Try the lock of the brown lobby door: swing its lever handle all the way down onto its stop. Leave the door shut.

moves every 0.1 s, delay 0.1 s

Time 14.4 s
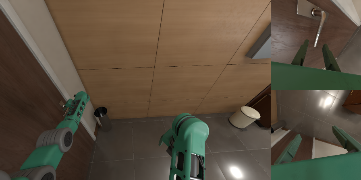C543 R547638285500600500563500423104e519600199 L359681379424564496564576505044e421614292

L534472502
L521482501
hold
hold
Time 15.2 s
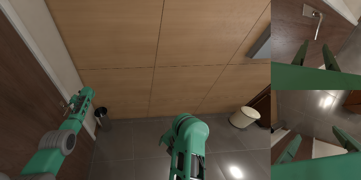C543 R547638285500600500563500423104e519600199 L370671379424564495564577505044e426613290

hold
hold
hold
hold
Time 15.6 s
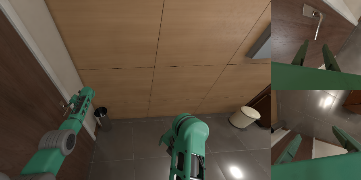C543 R547638285500600500563500423104e519600199 L370671379424564495564577505044e426613290

done
